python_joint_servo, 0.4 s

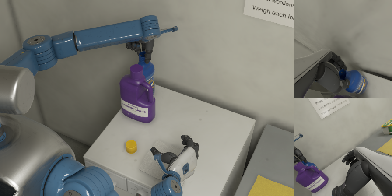R joints -29 52 0 141 -1 -37 122, 561 -273 1038, 56 71 -42, 78 -62 0, 108, tips 21 2 177, 30 132 178, 6 131 178, -18 132 173, -39 132 153. L joints 82 7 -78 62 40 -103 97, 925 35 1103, 1 0 -100, -65 -76 -1, 35, tips 21 -36 177, 33 -91 178, 8 -93 178, -14 -57 90, -30 -56 81. Torso joints 472. Camera -391 -708 2354, 61 34 -71, 47 -88 -2
right.servo_j([-0.511, 0.906, 0.002, 2.465, -0.010, -0.639, 2.121])
right.gripper.move(0.108)
right.move_thumb(0.021, 0.002, 0.177)
right.move_index(0.030, 0.132, 0.178)
right.move_middle(0.006, 0.131, 0.178)
right.move_ring(-0.018, 0.132, 0.173)
right.move_little(-0.039, 0.132, 0.153)
left.servo_j([1.432, 0.129, -1.354, 1.085, 0.702, -1.789, 1.689])
left.gripper.move(0.035)
left.move_thumb(0.021, -0.036, 0.177)
left.move_index(0.033, -0.091, 0.178)
left.move_middle(0.008, -0.093, 0.178)
left.move_ring(-0.014, -0.057, 0.090)
left.move_little(-0.030, -0.056, 0.081)
torso.move(0.472)

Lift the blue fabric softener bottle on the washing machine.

right.gripper.move(0.109)
right.move_thumb(0.021, 0.001, 0.177)
right.move_index(0.030, 0.131, 0.178)
right.move_middle(0.006, 0.132, 0.178)
right.move_little(-0.039, 0.134, 0.153)
left.servo_j([1.436, 0.127, -1.352, 1.082, 0.704, -1.792, 1.686])
left.gripper.move(0.020)
left.move_thumb(0.024, -0.059, 0.171)
left.move_index(0.032, -0.080, 0.175)
left.move_middle(0.009, -0.081, 0.174)
left.move_ring(-0.014, -0.058, 0.083)
left.move_little(-0.030, -0.058, 0.075)
